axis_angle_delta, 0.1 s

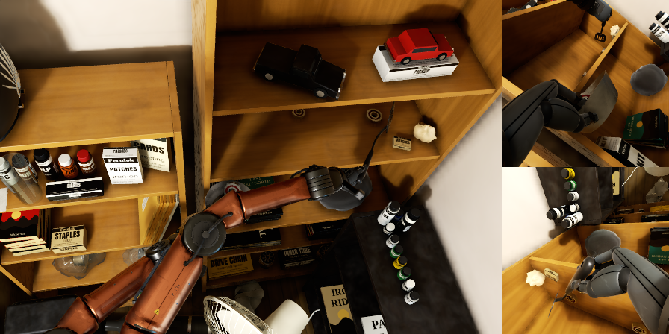R -139 -924 1204, -25 -97 3, -6 -2 -100, 2, tips 14 32 105, 20 63 109, 4 29 81, -9 36 47. L 115 -613 1068, -2 -58 -81, 6 81 -58, 0, tips 13 -33 104, 18 -43 106, 2 -42 105, -10 -46 101. Camera -170 -172 2214, 23 -48 -85, -82 -57 10

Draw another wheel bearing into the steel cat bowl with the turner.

right position: -0.1 -0.1 0.1; rotation: -0.41 0.79 0.45 1.1; gripper: 0.0; thumb: 0.2 2.0 -0.8; index: -0.2 -1.9 -0.3; middle: 0.0 -0.2 -0.3; ring: 0.0 0.0 0.1
left position: 0.0 0.0 0.1; rotation: -0.98 -0.19 -0.03 0.3; gripper: 0.0; thumb: 0.2 -3.1 -1.7; index: -0.2 2.0 -1.0; middle: 0.1 0.7 -0.4; ring: 0.0 0.4 -0.2
